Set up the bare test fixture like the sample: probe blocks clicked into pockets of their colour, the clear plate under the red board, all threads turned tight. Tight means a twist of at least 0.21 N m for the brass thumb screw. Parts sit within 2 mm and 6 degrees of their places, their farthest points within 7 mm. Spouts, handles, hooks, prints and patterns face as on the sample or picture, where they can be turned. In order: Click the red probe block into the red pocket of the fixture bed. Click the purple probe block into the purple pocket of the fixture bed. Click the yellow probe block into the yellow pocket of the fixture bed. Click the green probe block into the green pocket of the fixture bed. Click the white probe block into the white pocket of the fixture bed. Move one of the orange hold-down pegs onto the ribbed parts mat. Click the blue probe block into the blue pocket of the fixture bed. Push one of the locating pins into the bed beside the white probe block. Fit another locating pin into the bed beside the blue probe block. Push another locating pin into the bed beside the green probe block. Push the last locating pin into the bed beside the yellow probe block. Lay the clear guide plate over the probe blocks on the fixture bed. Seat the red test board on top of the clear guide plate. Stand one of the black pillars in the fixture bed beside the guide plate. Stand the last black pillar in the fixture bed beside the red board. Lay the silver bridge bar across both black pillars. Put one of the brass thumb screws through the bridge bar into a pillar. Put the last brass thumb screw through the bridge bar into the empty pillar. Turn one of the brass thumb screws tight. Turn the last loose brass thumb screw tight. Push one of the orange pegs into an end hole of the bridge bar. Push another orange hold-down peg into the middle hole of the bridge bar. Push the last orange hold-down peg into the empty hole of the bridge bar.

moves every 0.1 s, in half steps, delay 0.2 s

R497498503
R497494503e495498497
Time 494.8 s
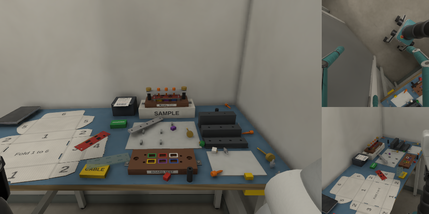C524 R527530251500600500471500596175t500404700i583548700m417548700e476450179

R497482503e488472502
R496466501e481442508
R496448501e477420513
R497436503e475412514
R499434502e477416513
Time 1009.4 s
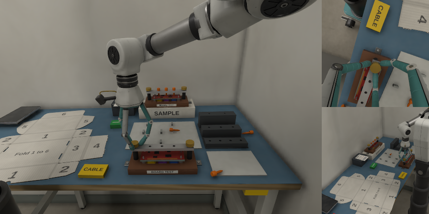C524 R476588375500600500522500598026t500481700i517510699m483510699e543483327

R498498499500508500500t500520492i476486489m523486489
R498496499500546500500
R498496499500588500500t500520492i475485489m524485489
R498496499500622500500i475485489e502492493
R498496501499638498500t500520493i474485489m524485489
R498496501499644498500
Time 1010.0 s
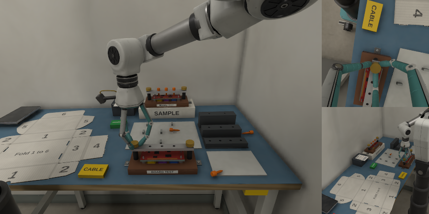C524 R476588375500600500541500591021t500483698i516509699m486509698e543483327

R498496501499646498500
R498496499500646500500
R498496499500646500500
R498496499500644500500
R498496499499644498500
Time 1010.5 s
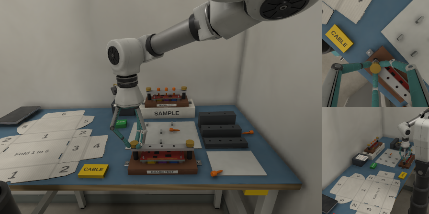C524 R476588375500600500599500515021t500483698i515509698m485508698e543484327

R499496498499646498500
R499496498499646498500
R499496498499646498500e502494493
R499494498499646498500
R499496498499646498500
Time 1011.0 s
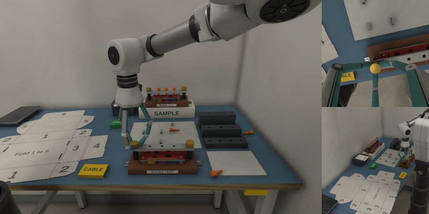C524 R476588375500600500565500424021t500483698i515509698m485508698e543485326

R499496498499638498500
R499496498500600500500
R499494498500556500500
hold
hold
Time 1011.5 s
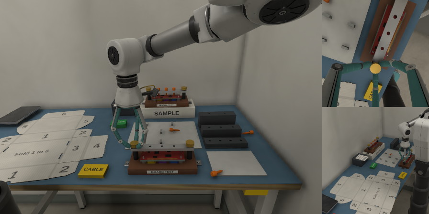C524 R476588375500600500475500403021t500483698i515508699m486509698e543485325

Ri473487488m524483489
hold
R499496496501504498500t500529488i463481481m534476481
R499496496501512498500t500531487i460479479m537475479
R499496498500520500500m537474479
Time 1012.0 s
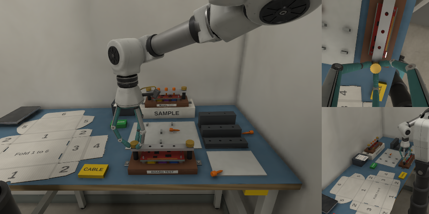C524 R476588375499600500465500406021t500483698i516509699m486510699e543485325

R499494498500524500500i460479478
R499494498500524500500
R499494496500524500500
R499494496500524500500
R499494496500526500500
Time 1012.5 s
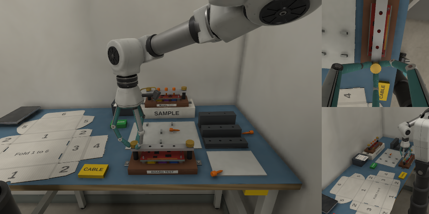C524 R476588375500600500454500411021t500484698i515508698m486510698e543486325

R499494496499522498500i459480478m536473479
hold
hold
hold
hold
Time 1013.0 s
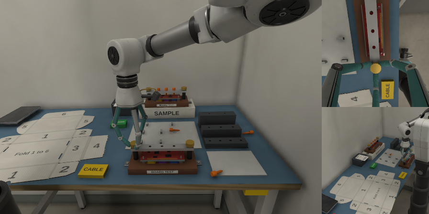C524 R476588375500600500441500419021t500484698i516508698m486509698e543486325

R499494496500508500500
R499494496500516500500i458481478m536472479
R499494496500524500500
R499494496500526500500
R499494496500526500500
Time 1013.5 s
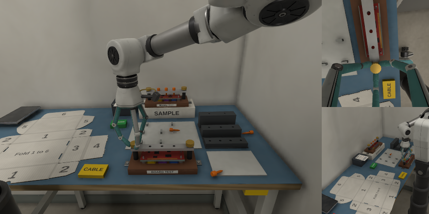C524 R476588375500600500437500423021t500484698i516508698m486509698e543486325

R499494496500526500500
R499494496499526498500
R499494496499526498500i457482478m535471479
hold
R499494496500510500500
